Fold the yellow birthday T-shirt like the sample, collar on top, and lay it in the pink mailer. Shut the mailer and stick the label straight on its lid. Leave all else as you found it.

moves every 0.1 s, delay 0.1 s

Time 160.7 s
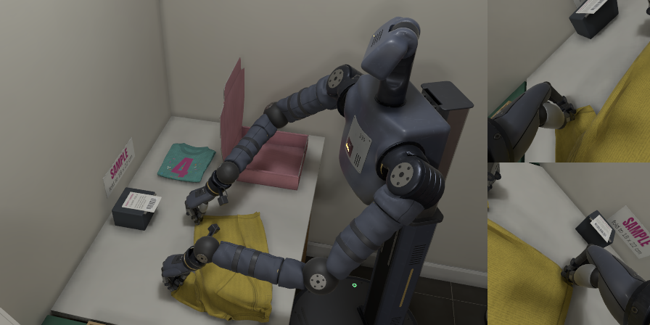C540 R464814553499600500400499495000t513550623i522549625m503548625r487547622l472549609e532754622 L454813490499600500595501469000t513459624i521451625m506451625r487453621l473451610e551763453

R502491501500500503500 L504481498501495503500
R503487501500500504500 L507476498502493503500
R504487500500500505500 L509473498501493504500
R504489500500500506500 L511474498501492505500
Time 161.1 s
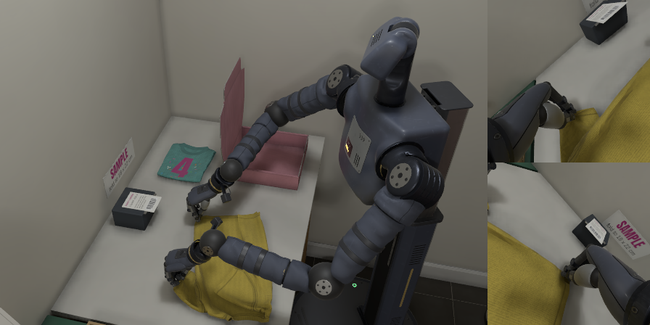C540 R465809553493600500400493495000t513551623i522549625m503548625r487547622l472549609e533753625 L456803489493600501597507478000t513459624i521451625m506451625r487453621l473451610e555765450

R505491500500499506500 L513476499501492506500
R506493501500499506500t502495502i499499500m501501500r500502500l500501500 L516477499501492506500
R508493500499500506500t502493501i499502500m501502500r500504500l500504500 L519478499500493506500
R509495500499500506500t502494501 L521480499500493506500
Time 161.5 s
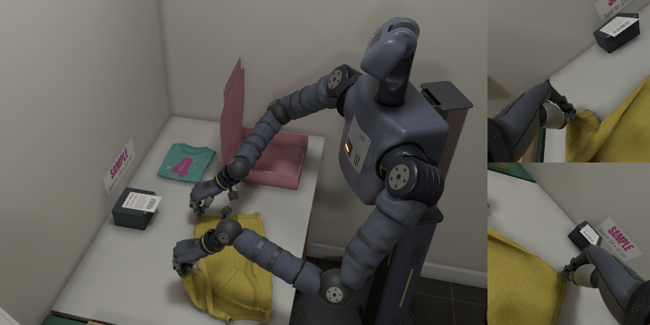C540 R467805553484599499401484494000t514548624i522552626m503549625r487548622l472550609e536754627 L463793488484599501598516490000t513459624i521451625m506451625r487453621l473451610e563769448

R509496501500500506500t501495500m500502500 L522483499500492506500
R509497501500500506500t502509495i499492497m500499499 L523488500501492506500
R509498500500500506500t501506497i500493498 L523493501500493506500
R509500500500500507500t501499500i500497500m499501501 L523498501500493506500
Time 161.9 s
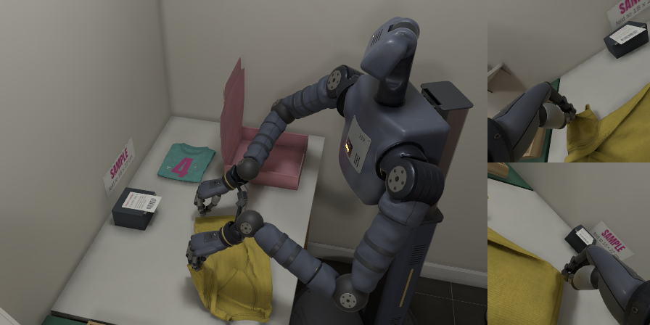C540 R471804553475597499403475494000t514548622i522552626m503549625r487551622l472553609e540755629 L472787488474597500597526501000t513458624i521452625m506451625r487453621l473451610e573774448

R509501500499500507500t500498500 L523502501499493506500
R508502501499500507500t500498500i499499500m499502501 L523505501499493507500t508459476
R508503501500500507500t500498500i500499500e507503503 L523507502499493507500e529510504
R508504501500500507500t500499500 L523509502499493507500
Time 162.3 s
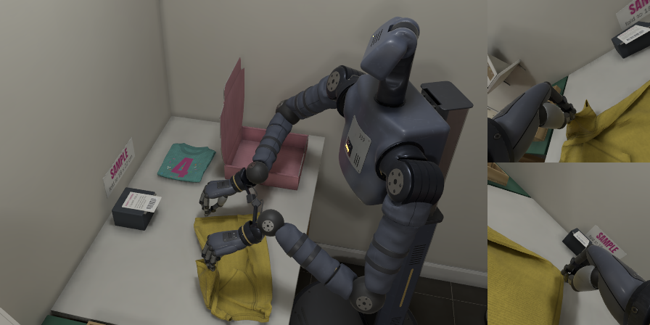C540 R474804554465594498407465494000t513546622i522552626m503550625r487551622l472553609e544757631 L482789488465594495593535511000t513458624i521452625m506451625r487453621l473451610e585779450

R507503500499500507500i500498499 L523510501499493507500
R508504500499500507500 L523511501499493507500
R508504500500500507500i500499500 L523512502499493507500
R508505501500500507500i500502501 L524515502498493506500
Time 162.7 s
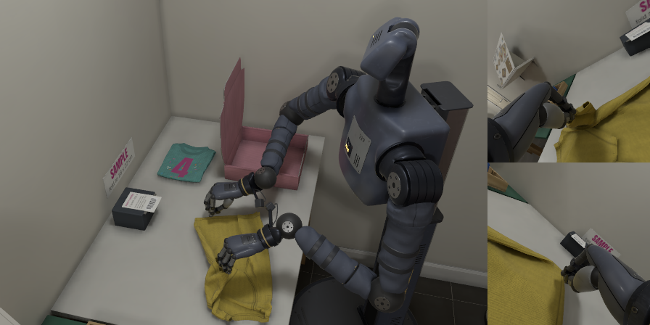C540 R477806554455589497411455495000t512544623i522549625m502551626r487551622l472553609e548759631 L492793489456589490587545520000t513458624i521452625m506451625r487453621l473451610e600782454

R507506501500500507500 L524518502498493506500e530501508
R507506500500500506500i500501500m501499499 L522520502498494506500e528500506
R507506500499500505500t501501499i500499499 L520521501498495505500
R505505500499500505500 L517519501498495504500
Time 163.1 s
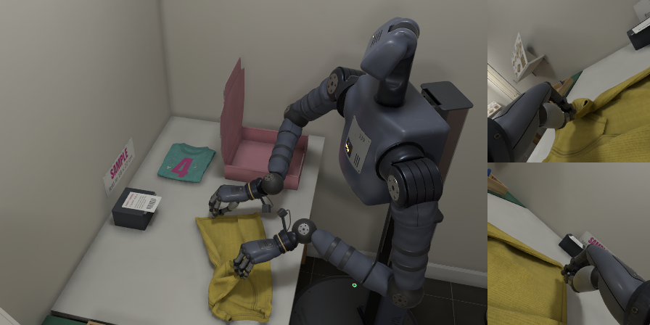C540 R480808554447585497416447495000t513544622i523551626m503551626r487551622l472553609e552761631 L501801489450585483580553526000t513458624i521452625m506451625r487453621l473451610e612782457

R504505500500500504500i500499500 L515517502498496504500
R503504500500500503500 L510512502499497503500
L505507500
L502503499
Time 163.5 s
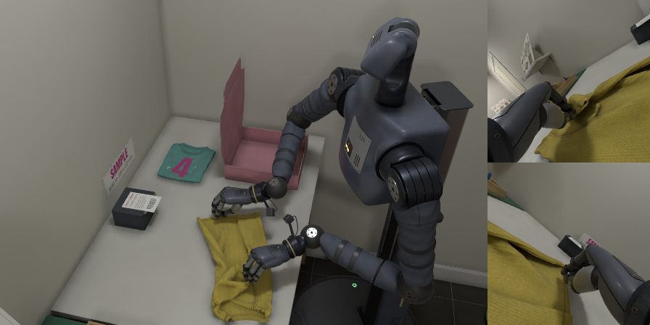C540 R481810554443582497418443495000t513544622i523551626m503551626r487551622l472553609e554762631 L506807490447582480577557529000t513458624i521452625m506451625r487453621l473451610e617781460

Rt501502500
R500500500m500498499 L500500500
Ri499498499
hold
Ri500498500
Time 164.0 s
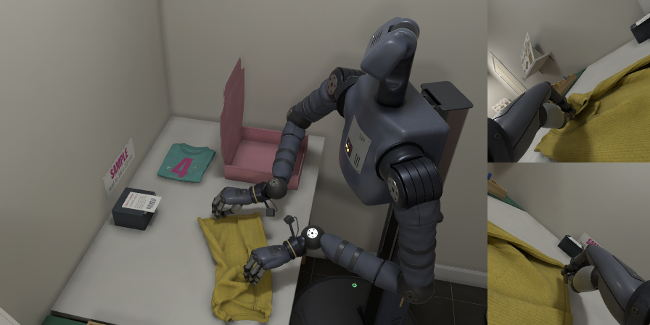C540 R481810554443582497418443495000t513544623i522551626m503551625r487551622l472553609e554762631 L506807489447582480577557529000t513458624i521452625m506451625r487453621l473451610e617781460

Rt500498500i501502500m500502500r500504500l500503500
R499499500500500499500t500487502i500512502m500511501r500509500l499509501
R498497499500499498500t500477502i501520501m500518501r500520501l499518500
R497494499501498496500t501478501i501521501m501517500r500515500l501519500
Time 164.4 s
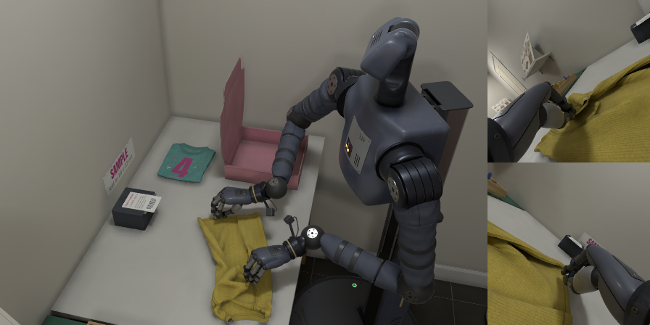C540 R481809554444583496417444495012t513533624i523560628m503561626r487560622l471562610e553762631 L506807489447582480577557529000t513458624i521452625m506451625r487453621l473451610e617781460

R496493499501497495500i499515499m501513499l501513499
R494493499500496495500i498507498r500506499l501506499
R494493499500496494500t501499500r500505500
R495493498501496494500
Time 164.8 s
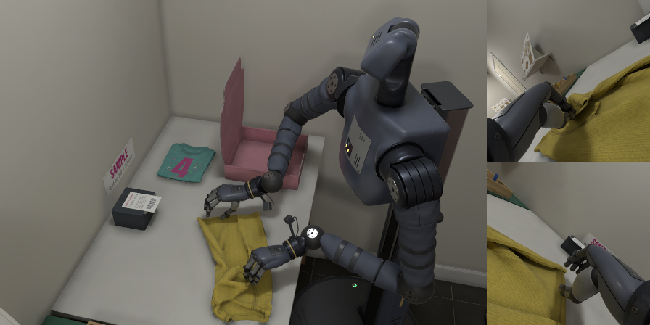C540 R479806553451587494413451490039t514519624i522573626m504573625r487572621l472575609e550758633 L506807490447582480577557529000t513458624i521452625m506451625r487453621l473451610e617781460

R495494498501497494500
R494495499501497494500
R494497499501496494500
R494498498501496494500
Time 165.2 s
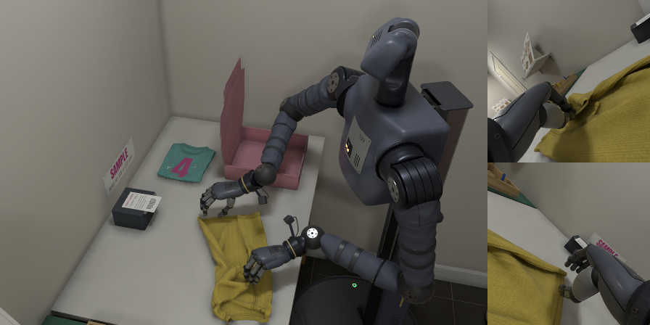C540 R477804552460591493410459484039t515520624i521574626m504574625r487574622l472575609e546755634 L506807489447582480577557529000t513458624i521452625m506451625r487453621l473451610e617781460

R494499498501496494500
R493499498501496494500
R493499498501496494500
R493500498501496495500
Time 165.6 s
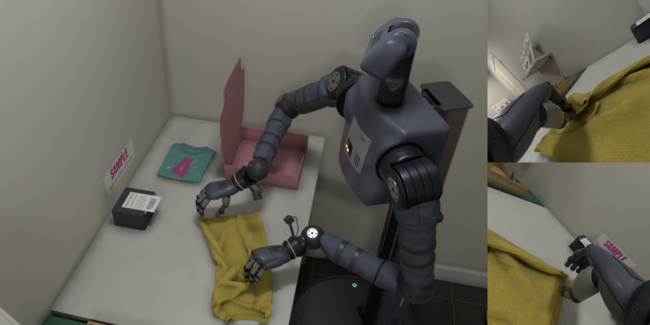C540 R474804552469595493408468478039t515520624i521574626m504574625r487574622l472575609e542752635 L506807489447582480577557529000t513458624i521452625m506451625r487453621l473451610e617781460

R493500498502496495500e488491499
R492500498502496494500
R492500497501496494500
R493500497501496494500
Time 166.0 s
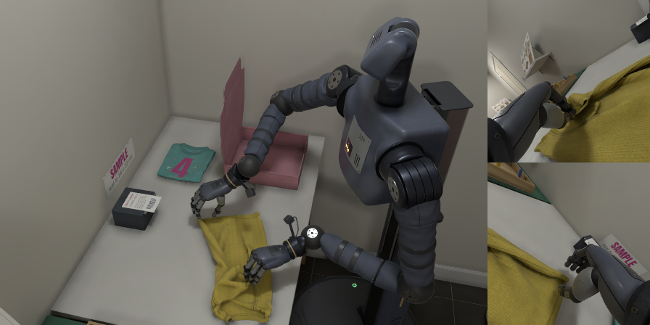C540 R471805551477597493407476472039t515520624i521574626m504574625r487574622l472575609e537748634 L506807489447582480577557529000t513458624i521452625m506451625r487453621l473451610e617781460

R494500498502496495500
R495500498502496495500
R496504498501496495500
R496511498502496495500
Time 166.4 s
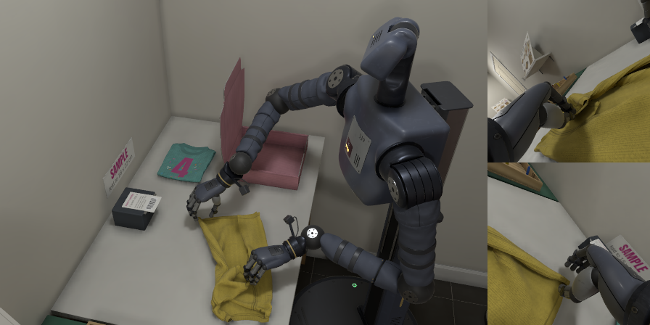C540 R469805550486599495407485466039t515520624i521574626m504574625r487574622l472575609e533746633 L506807489447582480577557529000t513458624i521452625m506451625r487453621l473451610e617781460

R497515499502497496500
R498515499501498497500
R499512499501498498500
R499507499500499498500
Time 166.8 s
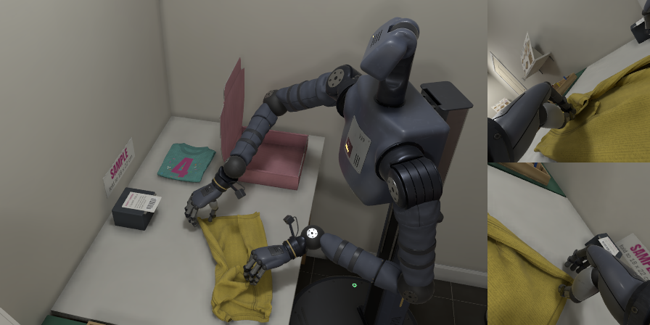C540 R468812549491600496408490462039t515520624i521574626m504574625r487574622l472575609e532747630 L506807489447582480577557529000t513458624i521452625m506451625r487453621l473451610e617781460

R499503500
R500501500500500500500
hold
hold
hold
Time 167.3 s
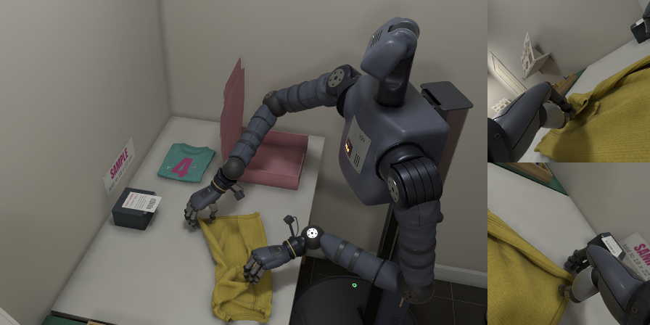C540 R468812549492600496408491461039t515520624i521574626m504574625r487574622l472575609e532747630 L506807489447582480577557529000t513458624i521452625m506451625r487453621l473451610e617781460

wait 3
R500501500501500498500t500505500i500494500m500495500r500495500l500494500
R500502500502500497500
R500501500501500498500t500505500i500494500m500495500r500495500l500494500
R500500500t500504500i500494500m500495500r500495500l500495500
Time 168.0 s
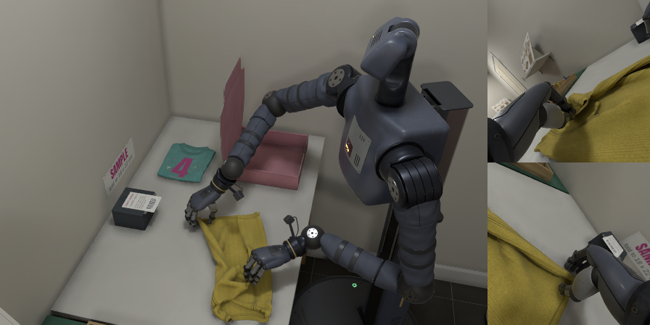C540 R468813549494600498408494461030t515524624i521569626m504569625r487569622l472570609e531747629 L506807489447582480577557529000t513458624i521452625m506451625r487453621l473451610e617781460

Rt500504500i500494500m500495500r500495500l500495500
Rt500504500i500494500m500495500r500495500l500495500
Rt500504500i500494500m500495500r500495500l500495500
Rt500504500i500494500m500495500r500495500l500495500
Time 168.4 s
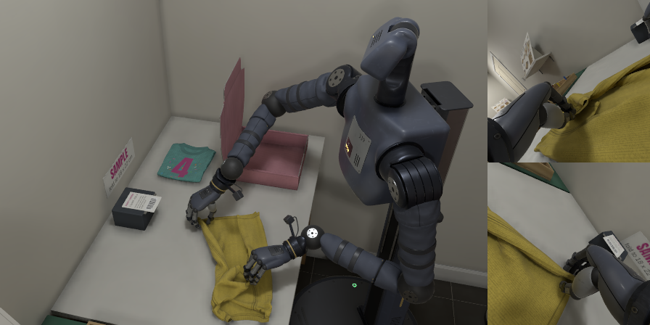C540 R468813549495600498408494461019t515528624i521562626m504563625r487564622l472564609e531746629 L506807490447582480577557529000t513458624i521452625m506451625r487453621l473451610e617781460

Rt500504500i500494500m500495500r500495500l501495500
Rt500504500i500493499m500495500r500495500l501495500
Rt500505500i500493499m500495500r500495500l500495500
Rt500505500i500494499m500495500r500494500l500495500
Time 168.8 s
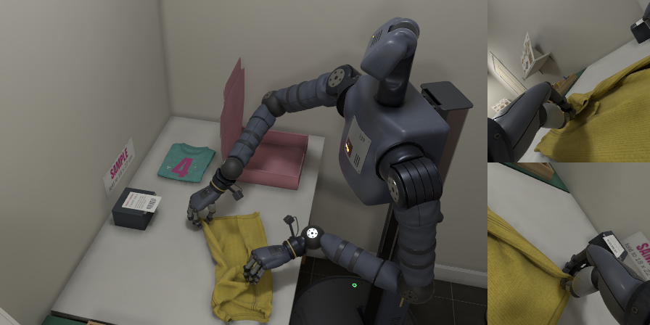C540 R468813549495600498408494461008t515533624i522554626m504557625r487557622l473558609e531746629 L506807489447582480577557529000t513458624i521452625m506451625r487453621l473451610e617781460

Rt500505500i499495500m500495500r500494500l500495500
Rt500506500i499496499m500494500r500494500l500495500
Rt500506500i500496499m500494500r500494500l500495500
Rt500508499i500496499m501494499
